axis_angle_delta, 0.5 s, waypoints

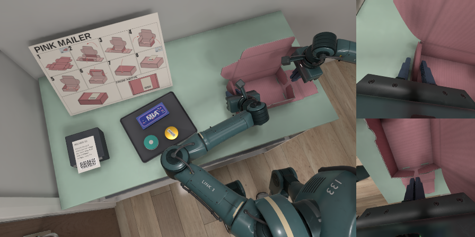R 498 -105 96, 0 -2 -100, 100 5 -1, 2. L 516 118 34, 67 3 -74, 3 -100 -1, 27. Base. Camera 188 422 958, 29 -7 -95, -25 -97 0

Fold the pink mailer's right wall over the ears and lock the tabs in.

right position: -3.2 -3.9 1.5; rotation: -0.27 -0.33 0.90 36.8; gripper: 0.0
left position: 0.1 0.0 -0.8; rotation: 0.57 -0.82 -0.05 0.1; gripper: 0.0
